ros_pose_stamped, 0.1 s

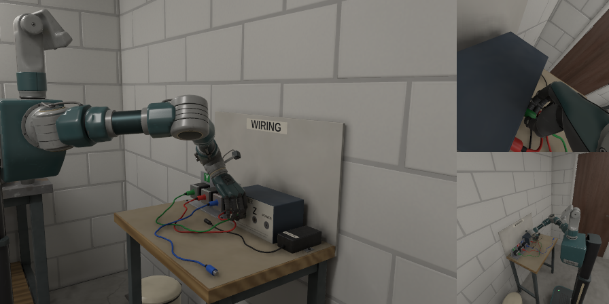R 557 -317 59, 14 -1 -99, -8 -100 0, 12, tips 16 34 124, 21 60 126, 4 61 126, -12 56 122, -28 56 109. Base. Camera -240 -1167 459, 66 74 -16, 75 -66 1
pose: {position: {x: 0.5573, y: -0.3167, z: 0.0593}, orientation: {x: 0.997, y: -0.041, z: 0.071, w: 0.002}}
gripper: {position: 0.0117}
thumb: {thumb_x: 0.0157, thumb_y: 0.0338, thumb_z: 0.1242}
index: {index_x: 0.0213, index_y: 0.0604, index_z: 0.1255}
middle: {middle_x: 0.0039, middle_y: 0.0607, middle_z: 0.1258}
ring: {ring_x: -0.0124, ring_y: 0.0561, ring_z: 0.1224}
little: {little_x: -0.0279, little_y: 0.0560, little_z: 0.1091}
base: {forward: 0.0000, left: 0.0000, turn_left: 0.000}

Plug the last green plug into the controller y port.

pose: {position: {x: 0.5598, y: -0.3172, z: 0.0597}, orientation: {x: 0.997, y: -0.041, z: 0.072, w: 0.002}}
gripper: {position: 0.0000}
thumb: {thumb_x: 0.0177, thumb_y: 0.0568, thumb_z: 0.1152}
index: {index_x: 0.0205, index_y: 0.0470, index_z: 0.1206}
middle: {middle_x: 0.0044, middle_y: 0.0529, middle_z: 0.1226}
ring: {ring_x: -0.0124, ring_y: 0.0531, ring_z: 0.1214}
little: {little_x: -0.0279, little_y: 0.0550, little_z: 0.1091}
base: {forward: -0.0002, left: 0.0001, turn_left: 0.000}
